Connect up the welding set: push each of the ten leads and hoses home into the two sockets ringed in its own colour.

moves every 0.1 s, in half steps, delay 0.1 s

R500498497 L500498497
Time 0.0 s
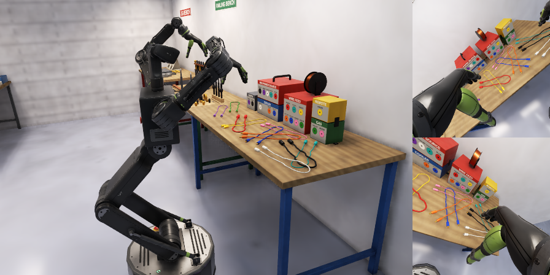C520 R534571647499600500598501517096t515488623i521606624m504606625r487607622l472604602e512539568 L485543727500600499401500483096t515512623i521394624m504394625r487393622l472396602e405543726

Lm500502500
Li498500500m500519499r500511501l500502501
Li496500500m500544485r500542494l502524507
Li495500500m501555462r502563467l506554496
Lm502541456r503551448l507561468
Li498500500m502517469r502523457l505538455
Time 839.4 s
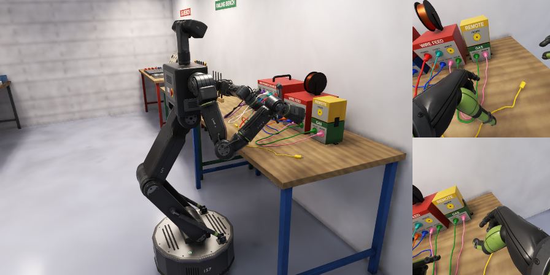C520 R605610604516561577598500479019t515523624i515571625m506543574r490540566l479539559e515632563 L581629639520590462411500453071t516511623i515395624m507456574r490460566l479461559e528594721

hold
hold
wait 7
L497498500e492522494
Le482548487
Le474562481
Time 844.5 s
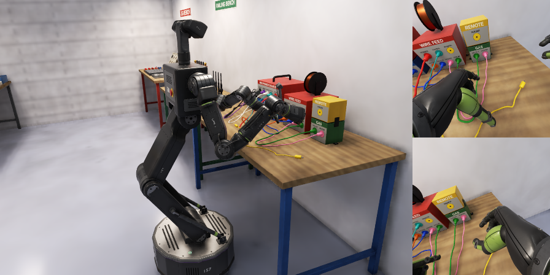C520 R605610604516561577598500479019t515523624i515571625m506543574r490540566l479539559e515633563 L581629639520590461411500453072t515512623i515395624m507456574r490460566l479461559e518615712

R506498465494530501500 L481488563492512497500t500486501i500515501e484492583
R511498448494544501500 L476486587491516496500i500510500e463502604
R514496438493552502500 L470486605488518496500i500510500e441510610
R514496433495556504500 L467484612488518496500i500511500e424510610
R518496431495558504500 L467482615488514496500t500499498i500511500e417500605
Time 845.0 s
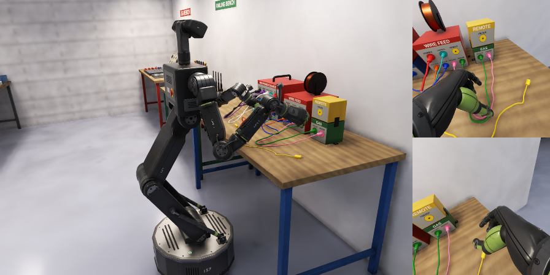C520 R608610592538564566587500450019t515523624i515571625m506543574r490540566l479539559e514634565 L576627657518586453407500464044t515495626i515416626m507456574r490460566l479461559e510614735

R519498430494558505500 L468482613490508497500t500492499e415486601
R520498433494558505500 L467482615490502497500t500489500i500506500e410476595
R520496433495558506500 L466482614490498497500t500489500i500504500e404470586
R522498434497558508500 L466484614492496497500t500489500e400462578
R522496434497558508500 L467482615492494497500t500500499i500503500
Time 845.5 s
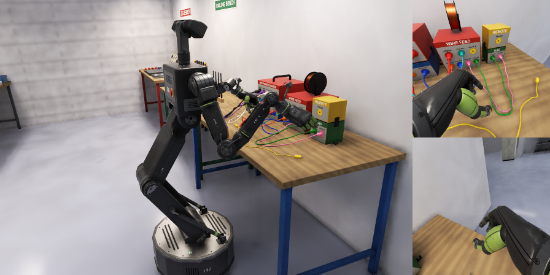C520 R615610572563569536549500413019t515524624i515571625m506543574r490540566l479539559e520634569 L567622688518581444405500469029t515486625i515428626m507456574r490460566l479461559e486610761

R522498437495558506500 L466482614490492497500t500494499i501509498m500500499r500500498l500500499
R522498439497556508500 L466484614490492497500t500496500i500500499m500501500r500500499l500500501
R519498447498546506500 L466484614492490497500i500498500r500499500l500500501
R515496456499536504500e540476503 L466482614492488497500t500500501i500498500r500500501
R508498469499526504500 L464482613491484496500t501494499i501508499m500500499r500500499l500500498
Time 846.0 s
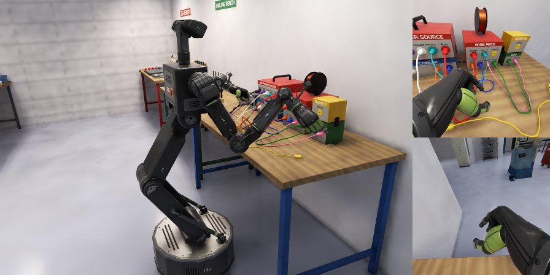C520 R622610554568573500500500400019t515524624i515571625m506543574r490540566l479539559e533629574 L558618718525575439407500462019t515478624i515431625m507457574r490460565l479461560e457595777

R504496481499516502500 L464482610491480496500t500499500i500499500m499500500r500501500l500500499
L465484608492474494500r500500501
R500498497500502500500 L466484607490470493500r500500501
L467484602490464493500
L468484593490462493500
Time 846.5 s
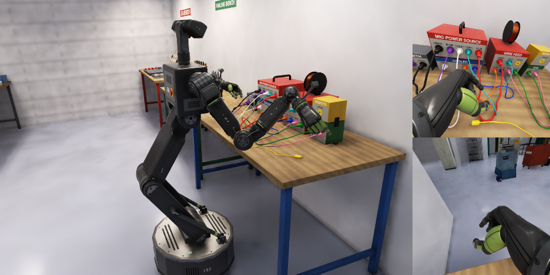C520 R623610549566574491486500401019t515524624i515571625m506543574r490540566l479539559e538626574 L550613749542568440418500443018t515476624i516431625m506457574r490460566l478461559e435569779

L471486576493466492500
L478488561495472494500
L485490541495480496500
L491494526497488498500
L494498511
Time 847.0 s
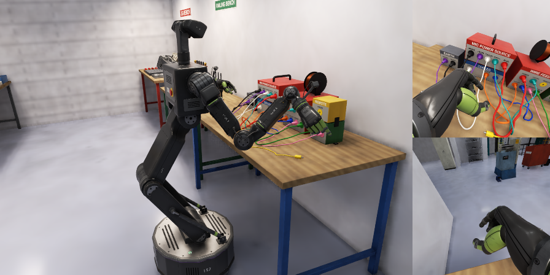C520 R623610549566574491486500401019t515524624i515571625m506543574r490540566l479539559e538626574 L544610769561562450436500423019t515477624i516430625m506457574r490460566l478461559e428556776

hold
hold
hold
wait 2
R498500496 L499498494
hold
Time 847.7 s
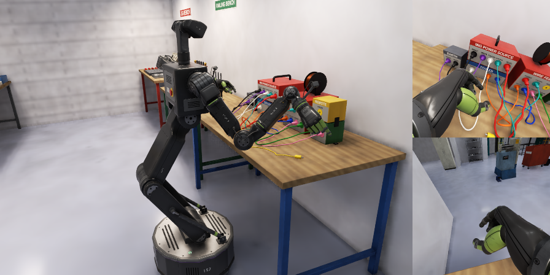C520 R624610549566574491486500401019t515524624i515571625m506543574r490540566l479539559e538626574 L544610770562561451438500421019t515477624i516430625m506457574r490460566l478461559e427556776

L500496497
hold
hold
hold
B501506500
B504516500
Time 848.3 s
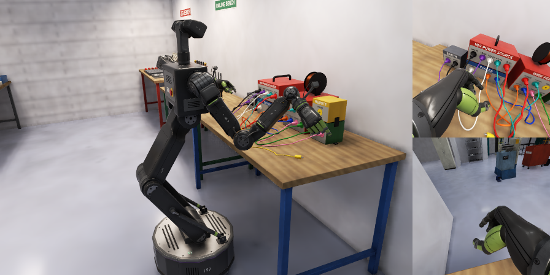C520 R623610548566574491486500401019t515524624i515571625m506543574r490540566l479539559e537626574 L544610770562561451438500421019t515477624i516430625m506457574r490460566l478461559e427556776

B506528500
B509538500
B511546501
B512552501
B512557501
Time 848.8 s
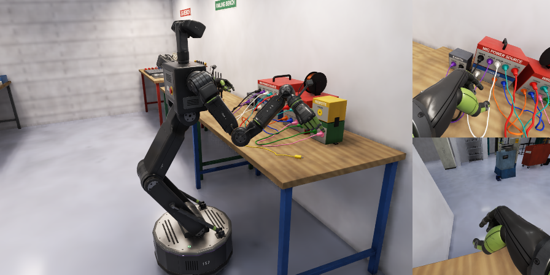C520 R622610565566574491486500401019t515524624i515571625m506543574r490540566l479539559e536626591 L542610786562561451438500421019t515477624i516430625m506457574r490460566l478461559e425556792

B513558500
B513557500
B512554500
B511549501
B510541501
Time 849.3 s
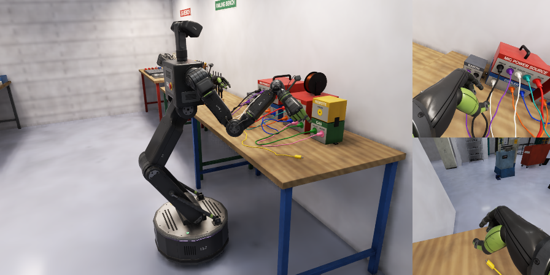C520 R618610597566574491487500401019t515524624i515571625m506543574r490540566l479539559e532626622 L538610818562561451438500421019t515477624i516430625m506457574r490460566l478461559e421556824

B508532500
B505522500
B502511500
hold
hold
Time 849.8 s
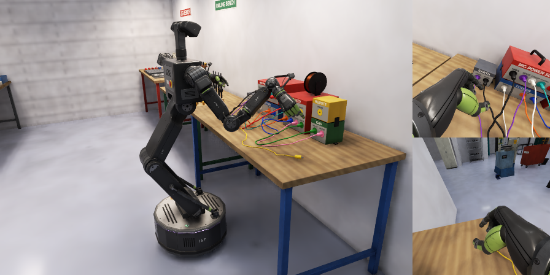C520 R616610613566574491487500401019t515524624i515571625m506543574r490540566l479539559e530626638 L536610834562561451438500421019t515477624i516430625m506457574r490460566l478461559e419556839

hold
hold
hold
hold
hold
